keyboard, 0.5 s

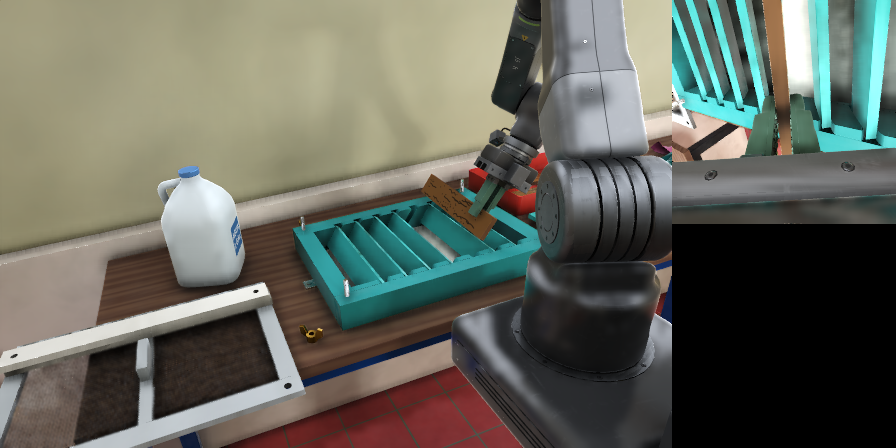R 245 420 833, -55 82 -16, 79 57 22, 9. Base. Camera 533, -4 45 89, 100 9 0

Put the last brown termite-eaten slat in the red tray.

> d59 r21 w96 e29 x9
